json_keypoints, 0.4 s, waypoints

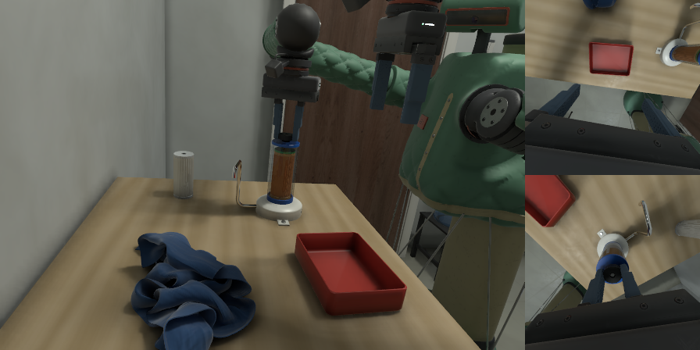R 633 329 181, 0 1 -100, 95 -31 0, 29. L 515 563 280, 0 0 -100, 0 -100 0, 110. Base. Camera 728 1070 339, -7 -94 -32, -100 4 8
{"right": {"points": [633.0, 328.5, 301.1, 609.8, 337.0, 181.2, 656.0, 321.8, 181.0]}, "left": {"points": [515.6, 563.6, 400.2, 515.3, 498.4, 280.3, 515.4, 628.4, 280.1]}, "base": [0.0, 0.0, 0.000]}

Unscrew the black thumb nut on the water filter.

{"right": {"points": [632.5, 328.0, 301.0, 603.9, 338.7, 181.1, 660.8, 317.7, 180.9]}, "left": {"points": [515.2, 563.0, 400.6, 515.1, 498.0, 280.7, 515.2, 628.0, 280.6]}, "base": [0.2, 0.1, 0.000]}
